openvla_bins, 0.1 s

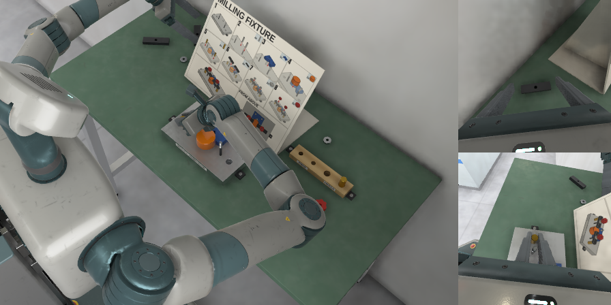R -139 -99 1522, -48 2 88, 70 -60 40, 17. L -115 -428 1736, 64 39 66, 4 84 -54, 112. Camera 2124, 2 -54 -84

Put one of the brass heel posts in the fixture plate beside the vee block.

127 129 128 128 128 128 58 128 128 128 128 128 128 222
